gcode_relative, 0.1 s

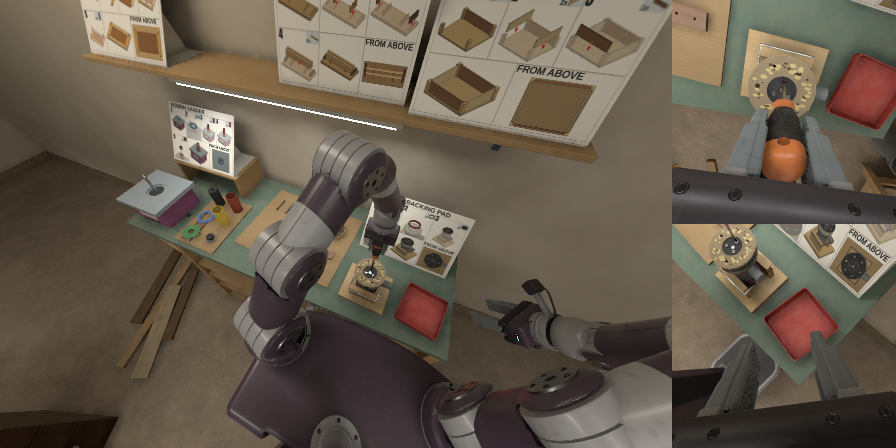R 325 -247 376, 33 47 -82, 81 -58 -1, 50. L 425 67 323, 1 0 -100, 4 -100 0, 33. Base. Camera 10 30 972, 55 25 -80, 42 -91 0

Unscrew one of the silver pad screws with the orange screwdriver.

T2 G91 G1 X-0.1 Y0.1 Z0.0 A-0.4 B-0.2 C11.6 S0.4
